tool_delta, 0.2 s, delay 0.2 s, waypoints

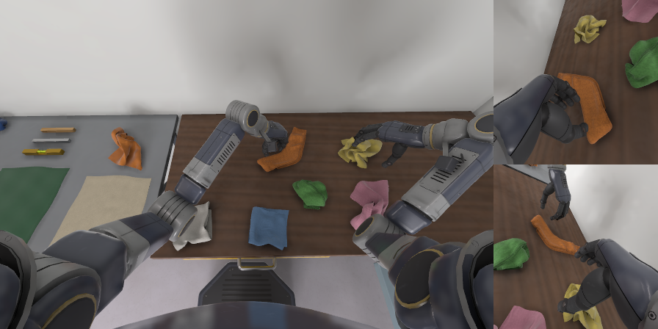R 368 485 350, -11 99 10, -72 -15 68, 85, tips 15 -3 124, 21 97 125, 4 97 125, -13 97 122, -28 96 106. L 94 575 426, 0 100 -1, -86 -1 -51, 40, tips 15 -19 124, 21 -74 125, 4 -74 125, -13 -75 121, -28 -77 110. Base. Head 0 57. Camera 1469, 0 84 54, 100 0 0

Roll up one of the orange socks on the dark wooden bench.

R500500500500500500499t500500500i500500500m500500500r500501500l500502500 L505494518499500506501t500500500i500500500m500500500r500500500l500500500 B499500500
